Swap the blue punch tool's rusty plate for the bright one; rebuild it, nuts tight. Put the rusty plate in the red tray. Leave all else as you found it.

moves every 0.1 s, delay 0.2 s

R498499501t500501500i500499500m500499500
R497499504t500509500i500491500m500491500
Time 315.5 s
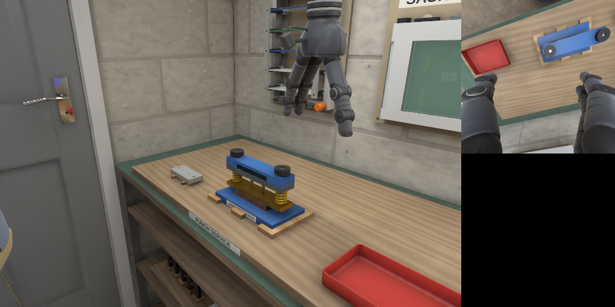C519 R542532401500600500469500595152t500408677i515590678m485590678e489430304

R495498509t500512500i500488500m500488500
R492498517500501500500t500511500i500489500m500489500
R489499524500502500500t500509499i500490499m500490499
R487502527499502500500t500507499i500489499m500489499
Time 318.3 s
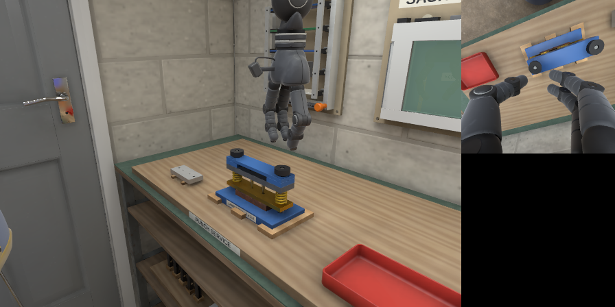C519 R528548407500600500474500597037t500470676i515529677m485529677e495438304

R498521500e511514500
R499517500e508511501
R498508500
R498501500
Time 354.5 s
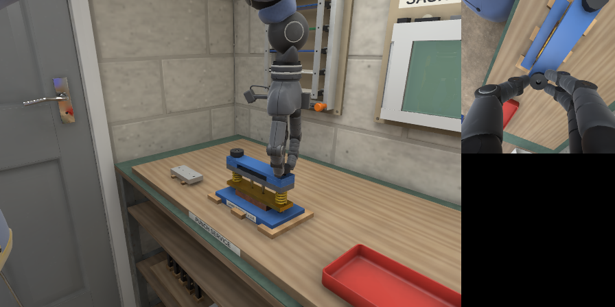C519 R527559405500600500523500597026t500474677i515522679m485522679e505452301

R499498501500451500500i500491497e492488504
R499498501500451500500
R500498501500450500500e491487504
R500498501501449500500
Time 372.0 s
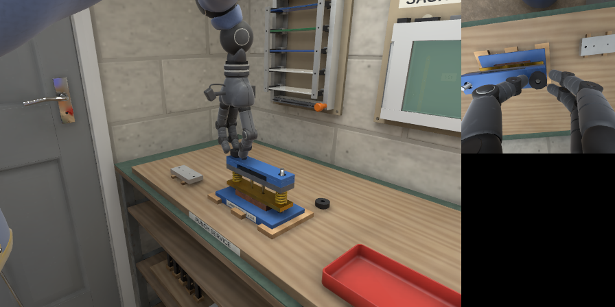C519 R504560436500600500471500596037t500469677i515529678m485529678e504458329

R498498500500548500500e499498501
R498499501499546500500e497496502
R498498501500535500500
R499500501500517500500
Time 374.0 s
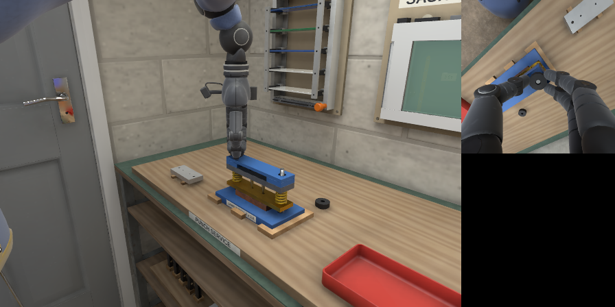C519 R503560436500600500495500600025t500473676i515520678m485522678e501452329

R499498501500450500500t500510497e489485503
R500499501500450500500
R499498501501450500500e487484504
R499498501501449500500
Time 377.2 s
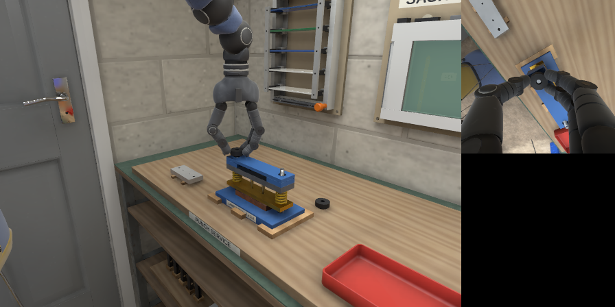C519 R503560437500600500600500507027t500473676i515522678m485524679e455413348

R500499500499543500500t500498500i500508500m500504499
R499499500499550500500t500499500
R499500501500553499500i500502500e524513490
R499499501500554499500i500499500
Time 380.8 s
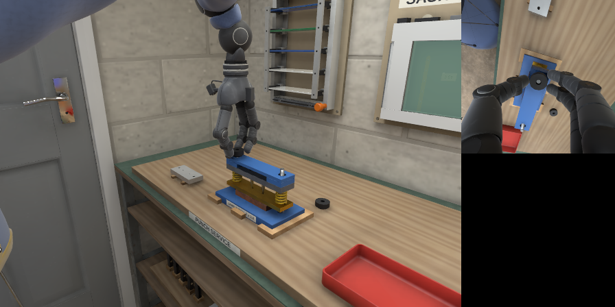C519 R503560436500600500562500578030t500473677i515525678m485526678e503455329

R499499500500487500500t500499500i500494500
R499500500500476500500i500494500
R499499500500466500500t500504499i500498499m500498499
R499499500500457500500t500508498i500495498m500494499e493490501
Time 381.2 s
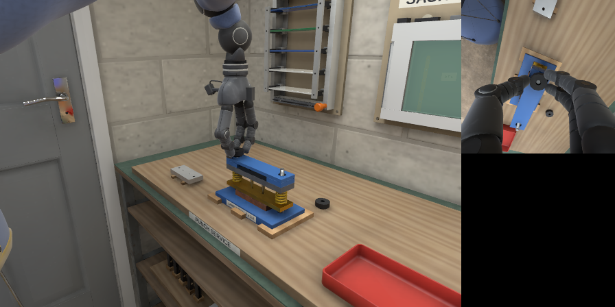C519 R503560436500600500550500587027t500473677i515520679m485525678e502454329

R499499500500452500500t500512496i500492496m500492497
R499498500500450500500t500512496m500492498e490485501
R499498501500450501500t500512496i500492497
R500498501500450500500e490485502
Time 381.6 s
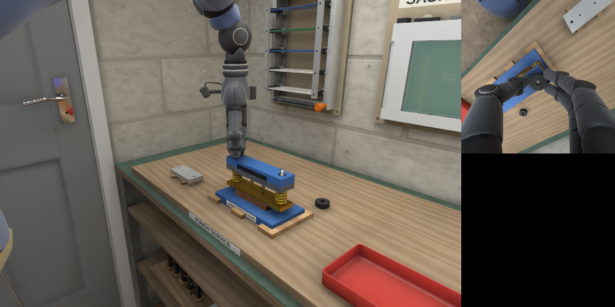C519 R503560436500600500488500599025t500474677i515519678m485523678e499449330

R500498501501449500500i500492497
R499498501501449500500e488485503
R499498502500449500500
R499498502500449500500e486484506
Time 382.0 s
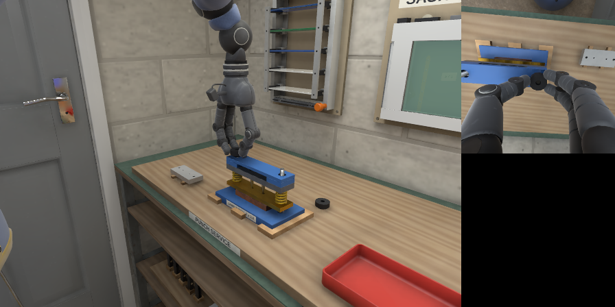C519 R503560436500600500424500565024t500474676i515519678m485523678e494442330

R499498502501448500500
R499498502501447500500e485484506
R499498503500447500500
R498498503500447500500e482484509
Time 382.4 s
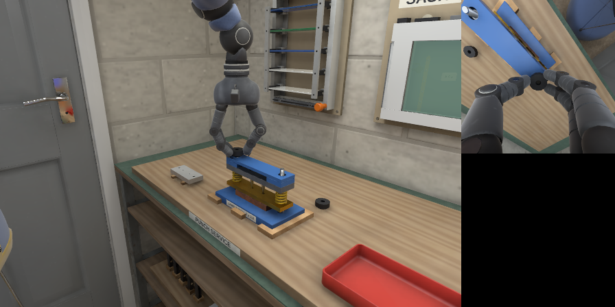C519 R504560436500600500400500504024t500474676i515519678m485523678e489437332

R498498503501446500500
R497498503501446500500
R497498502500447500500e481485510
R497498502500447500500
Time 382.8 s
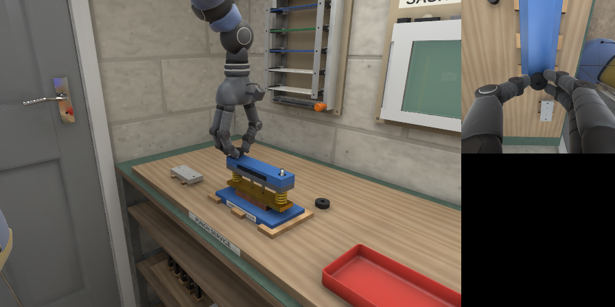C519 R504560436500600500433500425024t500475676i515519678m485523678e480428335

R496498502501447500500e479486511
R496498502501447501500e479487511
R496498501500447501500
R496498501500446500500
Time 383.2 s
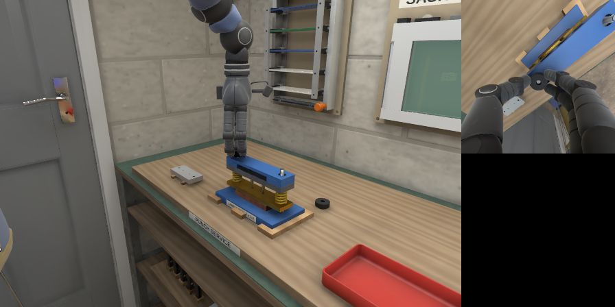C519 R504560437500600500495500400024t500475676i515520678m485523678e473422338

R496499501501447500500
R496498500501447501500
R497498500500447501500t500510497i500490497m500491497e478491515
R497499500500447500500
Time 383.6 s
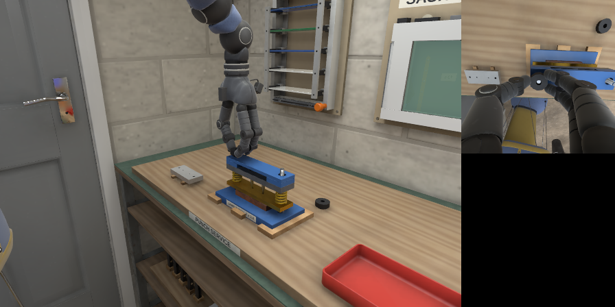C519 R504560437500600500574500433024t500475676i515520678m485524678e461416345

R497499499501447500500
R498499499501461500500
R498499499500482500500
hold
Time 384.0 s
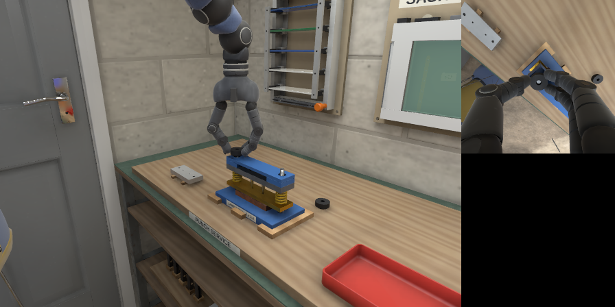C519 R503560437500600500600500503024t500475676i515520678m485524678e452412350

hold
R499499500500500500500
hold
hold
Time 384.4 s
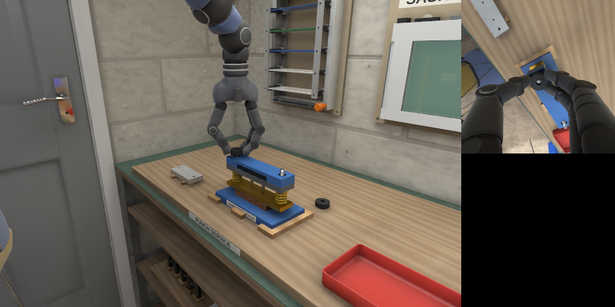C519 R503560437500600500599500511024t500475676i515520678m485524678e451412351

hold
R499499500500500500500
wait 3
R499499500500501500500t500509497i500492497e506503499
R498499500500502500500t500504499i500496499m500496499e510505496
R498498500500504500500t500499500i500501500m500501500
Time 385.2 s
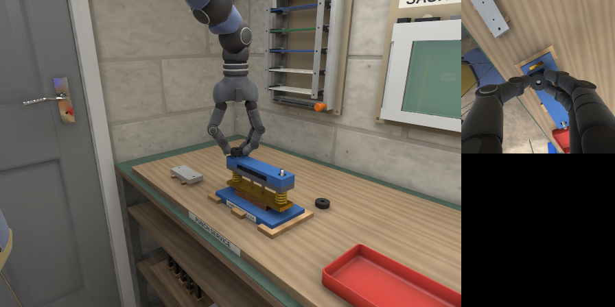C519 R503560437500600500599500512024t500475677i515520678m485524678e451412351

R498498500500509500500t500498500i500502500m500502500
R498499500499520500500t500497500i500503500m500503500
R499499500499532500500t500496500i500504500m500503500
R499499500500543500500i500509500m500504500
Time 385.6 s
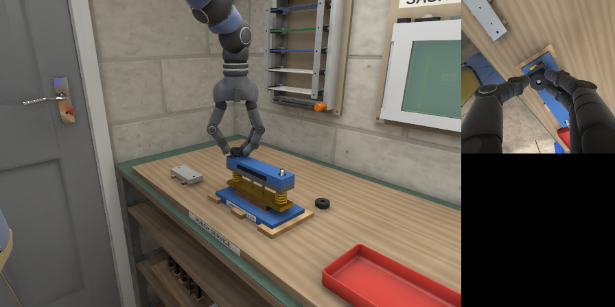C519 R503559437500600500600500501028t500473677i515521678m485526678e454413349

R499499500500550500500i500509500
R499499500500553500500i500507499m500501500
R499500501499554500500i500502500e524514491
R499499501499554500500i500499500
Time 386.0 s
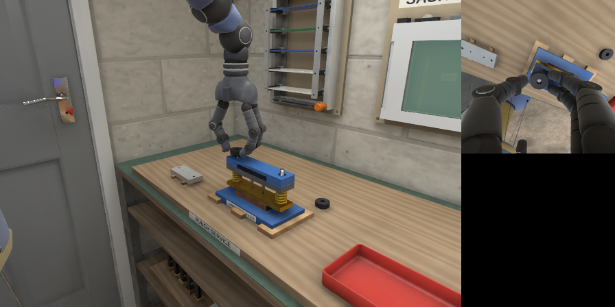C519 R503559437500600500580500440038t500470677i515530679m485530678e462416343

R499499502499553499500
R499499501499553499500
R499499501500554500500e522517493
R499499500500554500500
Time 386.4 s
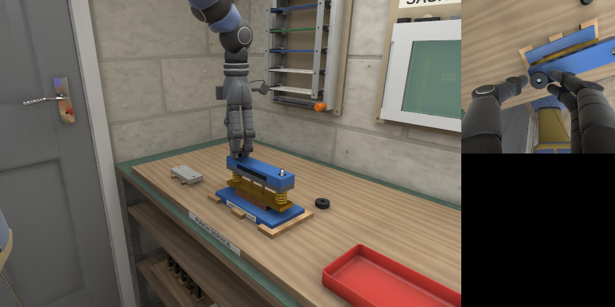C519 R503559437500600500504500400038t500469677i515530678m485530678e475424338

R499499500499553500500
R499499501499553500500e519518496
R499500501499554499500
R498499500499553499500
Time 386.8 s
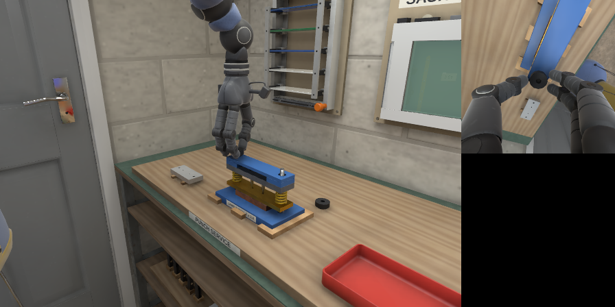C519 R504559437500600500439500421038t500469677i515530678m485530678e481429334

R498499500499551500500e517519496
R499499500500551500500
R499499501500551500500
R499499500499551500500e514517499
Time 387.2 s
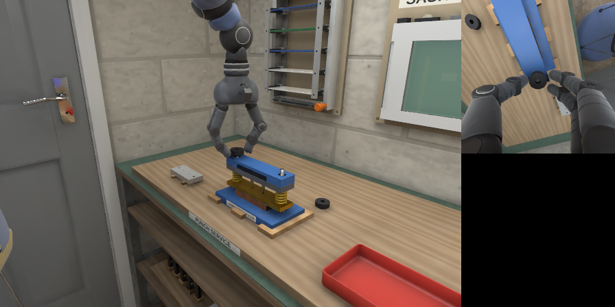C519 R504559436500600500401500486038t500469677i515530678m485530678e489436332

R499499500499550500500
R498499501499551500500
R498500501499551500500e513518500
R498500500499551500500
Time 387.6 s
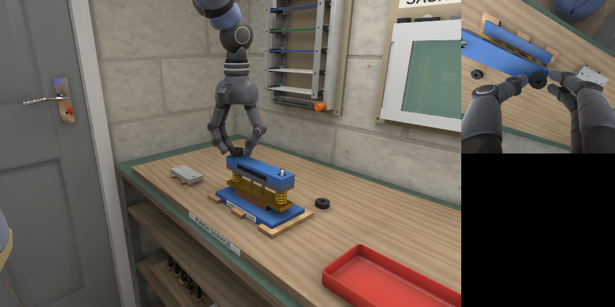C519 R504559436500600500424500565038t500469677i515530678m485530678e496445330

R498499500499551499500e510516500
R498499501500551499500
R498499501500551500500e510516500
R499499500500551500500
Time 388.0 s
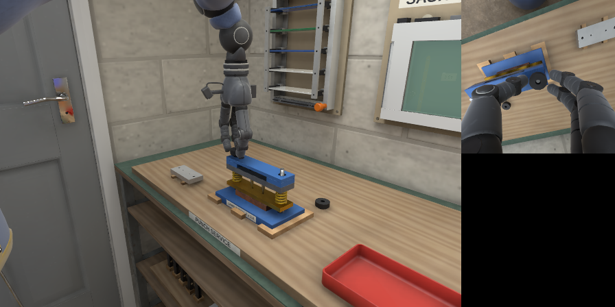C519 R504559436500600500480500598038t500469677i515530678m485529678e500450329

R499499501499550500500
R498500501499543500500e507514502
R498499501500524500500
hold
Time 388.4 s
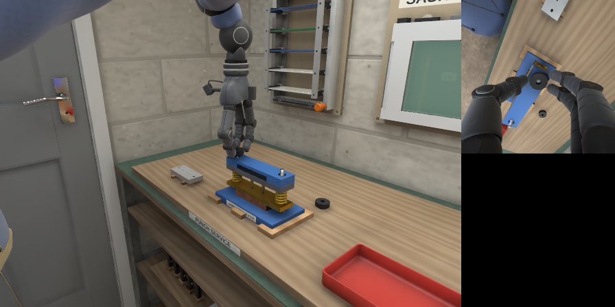C519 R503559436500600500551500586038t500469677i515530678m485529678e504457329

hold
R499499501
Rt500505500i500494500m500495500
R499499502e496495503
R499499502500499500500t500505500i500494500m500495500e494490503
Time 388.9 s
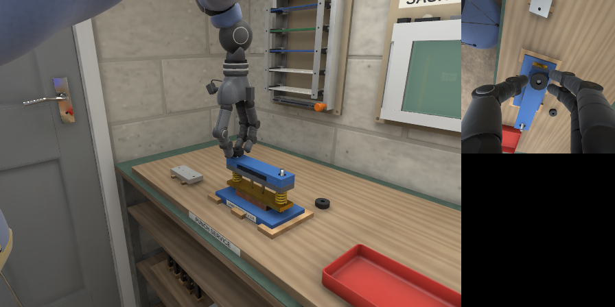C519 R503559436500600500562500579038t500469677i515530678m485529678e505458329

R498498501500498500500t500501500i500494500m500495500e494490502
R498498501500496500500i500494500m500495500
R499499501500492500500i500494500m500499500e501503501
R499499501500484500500i500494500
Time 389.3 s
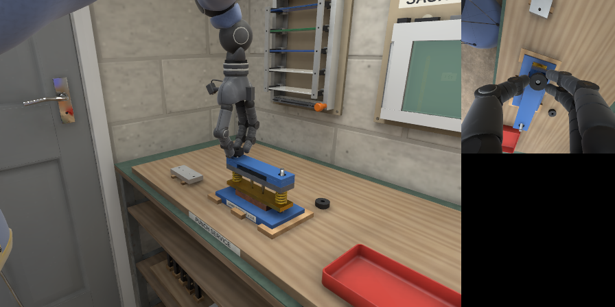C519 R503559437500600500561500580029t500473677i515523678m485524678e502454329

R499499500500473500500t500503499i500498499m500498499
R499499500500463500500t500507497i500497498m500494498
R499499500500455500500t500511497i500495498m500492498e493488501
R500499500501451500500t500512496i500493497
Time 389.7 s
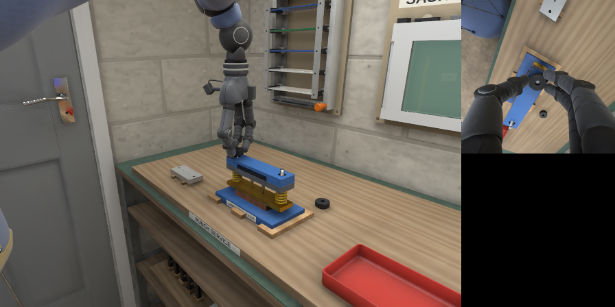C519 R503559437499600500540500592027t500472677i515519679m485523678e502454329

R500498500501450500500t500513496i500492497m500492497e490485501
R500499500500450500500
R500498501500449499500
R500498501501449500500m500492498e488484503
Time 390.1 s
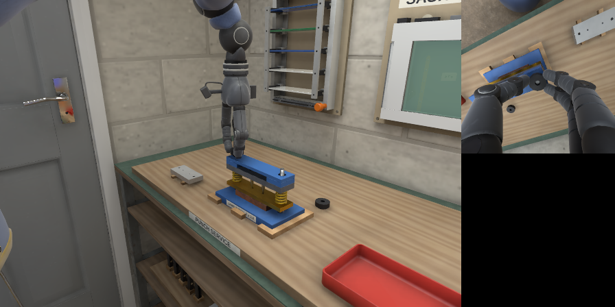C519 R503560436499600500472500596024t500473677i515518678m485522678e498448330

R500498501501449500500
R500498502501450500500
R500498502500449500500e485484506
R500498503500447500500
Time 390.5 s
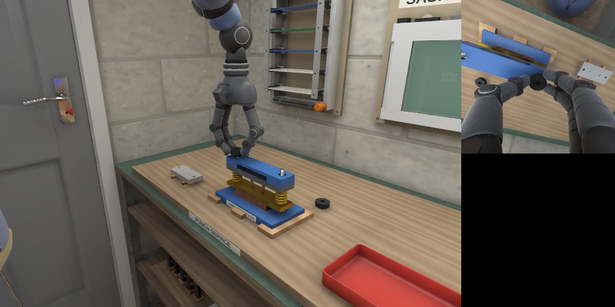C519 R503559436500600500414500552024t500473677i515518678m485522678e493441331

R499498503501447500500e483483507
R499498503501447500500
R499498503501447500500
R498498503501447500500e482485508
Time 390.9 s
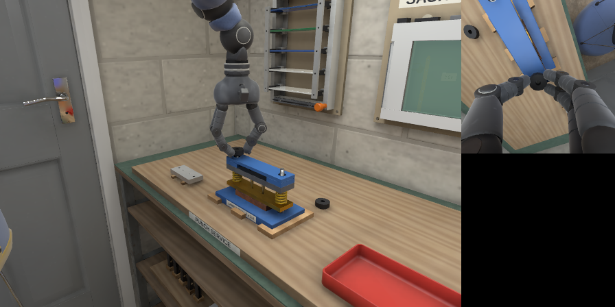C519 R504559436500600500405500469024t500474676i515519678m485522678e484432333

R498499503501447500500
R497498503501447500500t500511497m500490497
R497498502501446500500e480485511
R497499502501446500500
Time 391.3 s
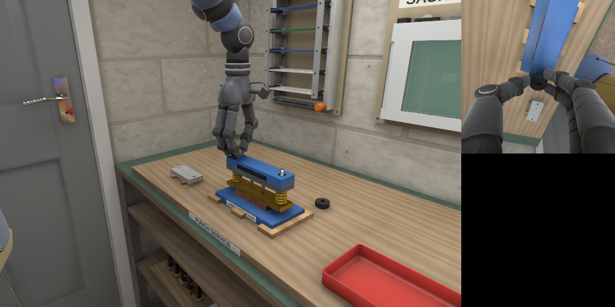C519 R504559436500600500446500416024t500474676i515519678m485523678e478426336

R497498502500447500500
R497499502500447500500
R496499502501447500500e478489513
R497498501501447501500e477489514
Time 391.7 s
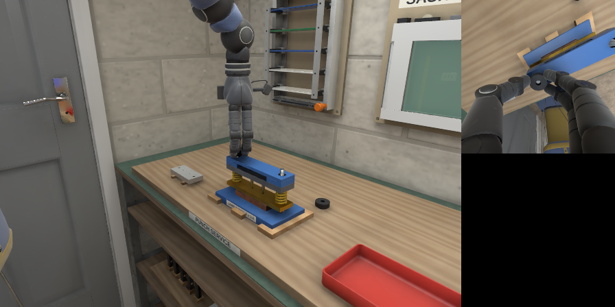C519 R504559437500600500531500405024t500474677i515519678m485523678e467419342

R497499500500447501500
R497499500500447500500
R497499500501447500500
R497499500501449500500
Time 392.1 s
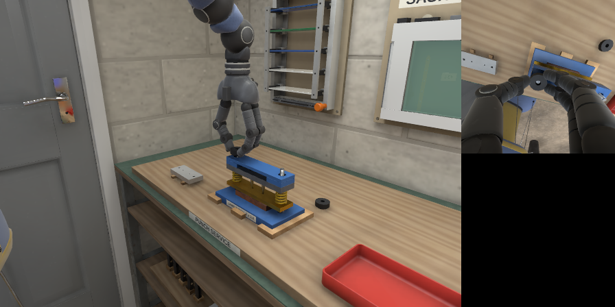C519 R504559437500600500589500454024t500474677i515519678m485523678e456414348

R498499499500466500500
R498499500500487500500
R499499500
hold
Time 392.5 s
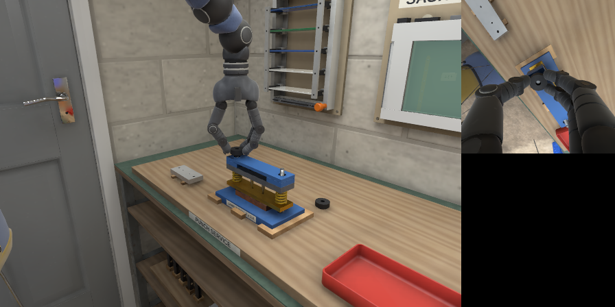C519 R503559437500600500600500510024t500474677i515519678m485523678e450412352

hold
hold
Rt500506498i500495499m500494498
R499499500500501500500t500501500i500499500m500499500e508504497
R499499500500504500500t500499500i500501500m500501500e513506494
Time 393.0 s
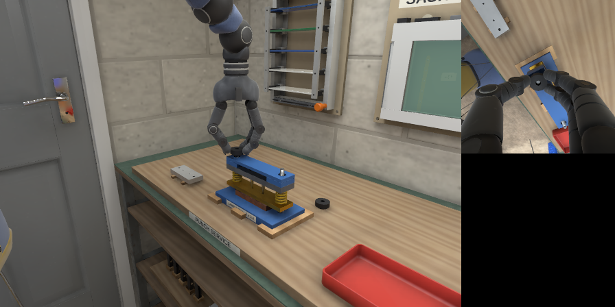C519 R503559437500600500599500511024t500474677i515519678m485523678e450412351

R499499500500508500500t500497500i500503500m500503500e518507491
R498499500500520500500t500496500i500504500m500504500e534514482
R498499500500532500500t500495500i500509500m500506500e553525473
R499499500499543500500t500497500e552529475
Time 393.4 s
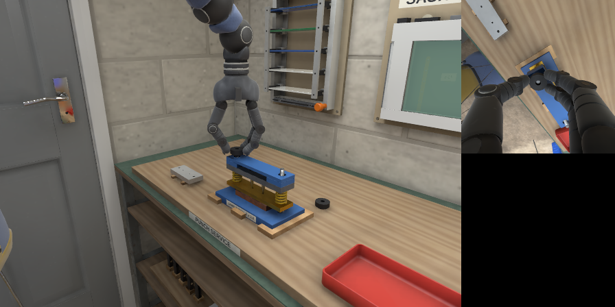C519 R504559437500600500600500505028t500472677i515521678m485525679e454413349

R499499500499550500500t500500499m500503499
R498499501499553500500m500500499
R498499501499553500500
R499499501499554499500
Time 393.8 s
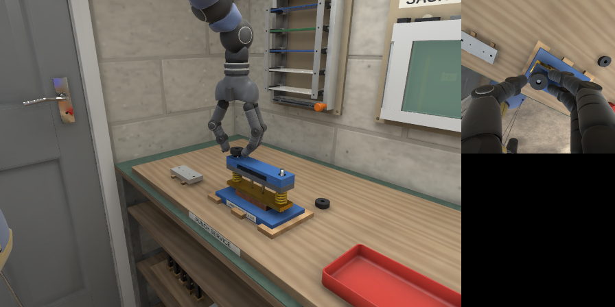C519 R504559437500600500580501441038t500469677i515529678m485530678e475424337

R499500501499554499500e519518495
R499499501500553500500
R499499500500553500500
R499499500499552500500e517517498
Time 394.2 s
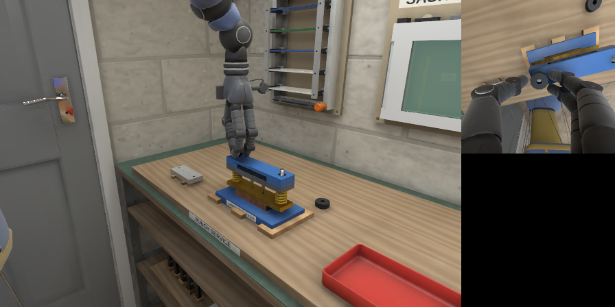C519 R504559437500600500524500403038t500469676i515529678m485530678e482430334

R499499501499551500500
R499499502499551499500
R499500501499551500500e514519499
R499499500500548500500e510514499
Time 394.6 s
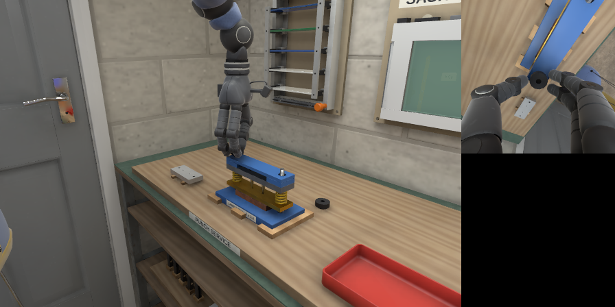C519 R504559437500600500441500419038t500469676i515529678m485530678e491439331

R499499500500545500500e506509500
R498498500499544500500
R498499500499547500500
R499500500499549500500e513517500
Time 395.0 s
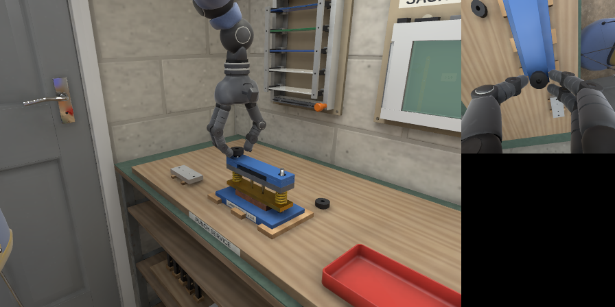C519 R504559437500600501405500468038t500469676i515529678m485530678e494442330

R499500500499551499500
R498499501499551499500
R498499501500551500500e510517499
R499499500500551500500
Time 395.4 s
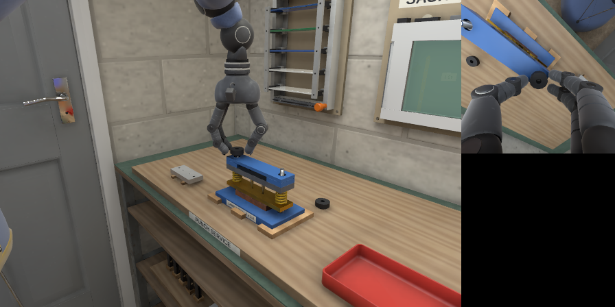C519 R504559436500600500412500547038t500469676i515529678m485530678e500450330

R499499500500551500500
R498499501499550500500e509515501
R498499501499550500500
R497498501499549500500e507513501
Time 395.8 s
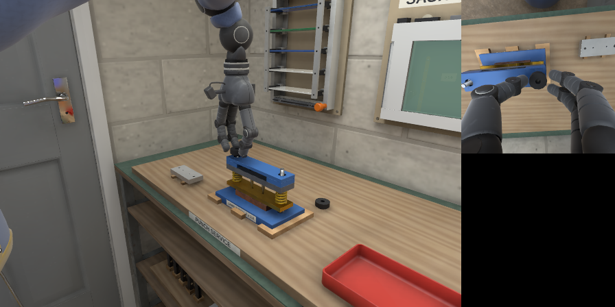C519 R504559436500600500459500591038t500469676i515529678m485530678e503455329

R498500500500548500500e500501500
R499499501500546499500e497496501
R498498501500538499500
R498499501500521500500
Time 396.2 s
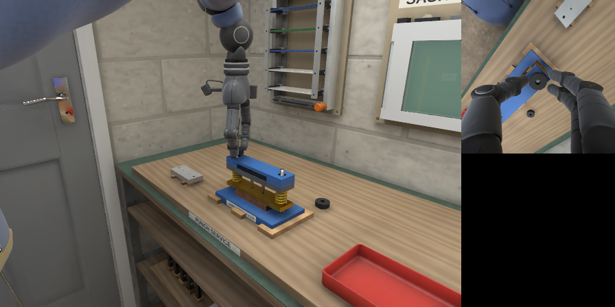C519 R504559436500600500538500593038t500469676i515529678m485530678e504457329

hold
R499499500
hold
hold
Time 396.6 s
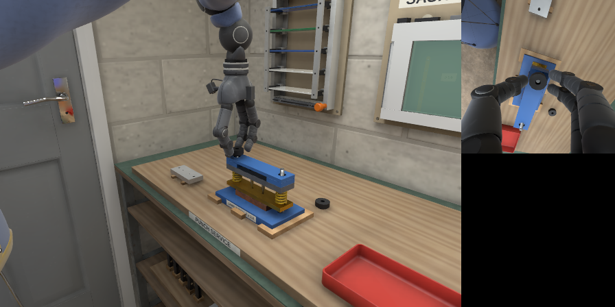C519 R503559437500600500561500579038t500469676i515529678m485530678e505459329

R499499502t500502500i500497500m500498500e497495503
R498499502500499500500t500504500i500495500m500495500e494490504
R498499502500498500500i500495500e494490503
R498499501500497500500t500499500i500495500m500496500e496494502
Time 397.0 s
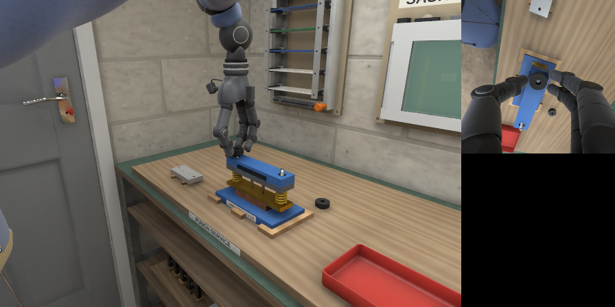C519 R503559437500600500561500579037t500470676i515529678m485529678e504458329

R499498500500493500500i500495500m500495500e500501501
R499499500500487500500i500495500
R500500500500476500500i500495500m500495500
R499498500500466500500i500495500m500501500
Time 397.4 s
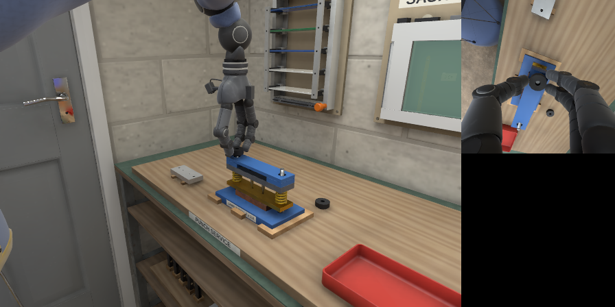C519 R503559437500600500556500583031t500470676i515523678m485524678e502455329

R498498500500458500500i500499500m500500499e494490501
R498499500500453500500t500504499i500497498m500497499
R498498500500450500500t500508498i500495497m500493498e490485501
R499499499500449500500t500511497i500493497m500491498
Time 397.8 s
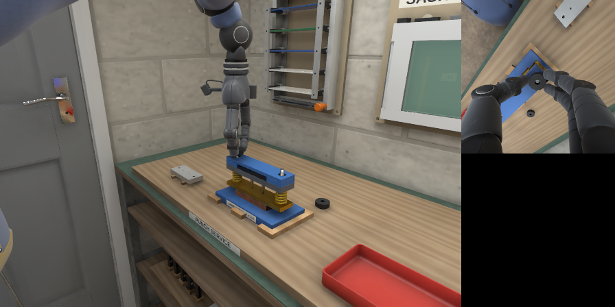C519 R503559437500600500513500599029t500470676i515519678m485523678e501452330

R500498500501450500500m500493498e490485501
R500498500501450500500i500493498m500492498
R500498500500450500500
R500498501500450500500e487485505
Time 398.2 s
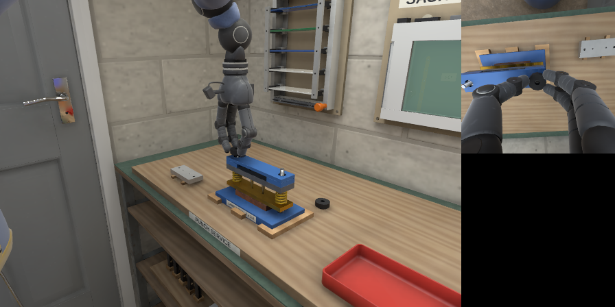C519 R503559436500600500436500576025t500472676i515518677m485521678e495443330

R500498501500449500500
R500498501501448500500e485483505
R500498502501447500500
R500498502501447500500
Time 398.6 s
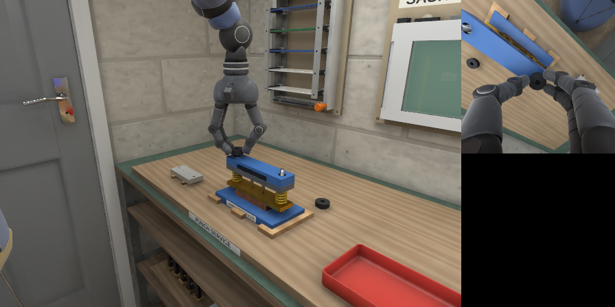C519 R503559436500600499401500512025t500472676i515518677m485521678e489436332

R500498502501447500500e483485507
R500498503501447500500
R499497503501447499500
R499497503501447500500e481484510
